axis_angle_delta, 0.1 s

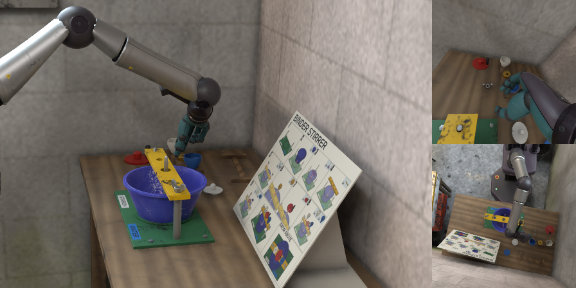R 644 111 107, -28 15 -95, 48 87 0, 38, tips 15 21 124, 23 73 126, 6 73 125, -10 41 66, -21 39 60. Base. Camera -10 -1604 746, 39 87 -32, 92 -39 4

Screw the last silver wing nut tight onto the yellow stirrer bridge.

position: -0.1 6.0 -2.8; rotation: -0.18 -0.50 0.85 20.1; gripper: 3.8; thumb: 0.0 0.0 0.0; index: 0.0 0.0 0.0; middle: 0.0 0.0 0.0; ring: 0.0 0.0 -0.1; little: 0.0 0.0 0.0
base: 0.0 0.0 0.0
